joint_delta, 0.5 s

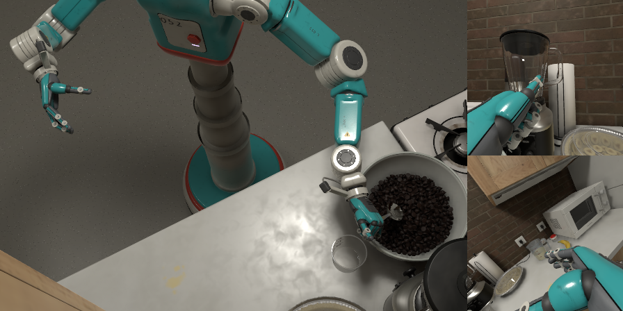R joints 26 41 0 127 -104 59 -99, 343 -90 1226, 8 99 -14, 99 -10 -11, 63, tips 10 -8 81, 14 69 82, 3 70 83, -8 70 80, -19 69 68. L joints 4 57 1 76 -38 -19 148, 402 462 1086, 92 0 -40, -20 -86 -46, 0, tips 41 -64 52, 15 -29 38, 4 -30 37, -8 -28 32, -19 -30 37. Torso joints 490. Camera 714 423 2162, -36 -20 -91, -32 94 -9

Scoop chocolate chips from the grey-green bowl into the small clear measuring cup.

L498506501484510528506500t501501501i500499498m500499498r500499499l500500499
